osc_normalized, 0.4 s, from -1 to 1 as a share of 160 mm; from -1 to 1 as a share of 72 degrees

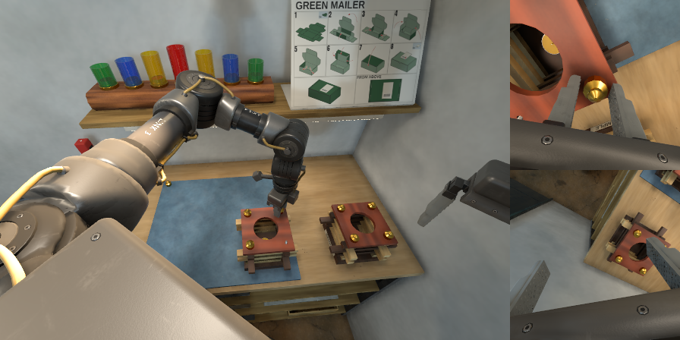R 404 -157 468, 0 0 -100, 19 98 0, 110. L 498 177 170, 0 0 -100, 100 -5 0, 34. Base. Head 32 46. Camera 119 43 762, 59 37 -72, 53 -85 0

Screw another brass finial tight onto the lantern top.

[0.000, 0.000, 0.000, 0.000, 0.000, 0.000, -1.00, 0.004, -0.001, 0.005, 0.000, -0.002, 0.658, 0.39, 0.000, 0.000, 0.000, 0.000, 0.000]
